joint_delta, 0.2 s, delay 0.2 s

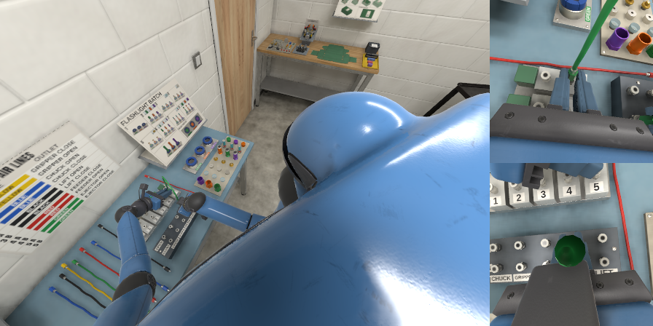R joints -23 -6 102 1 -60 -1, 494 -33 938, 54 25 -81, 41 -91 0, 11. L joints -9 25 53 54 -60 98, 622 -26 931, 27 -75 -60, -94 -34 1, 12. Torso joints 818. Base. Head -46 56. Camera 79 -51 1732, 39 -40 -83, -72 -69 0

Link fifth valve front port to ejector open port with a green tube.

R503510463504519496489 L500523433516523463488 B500500500
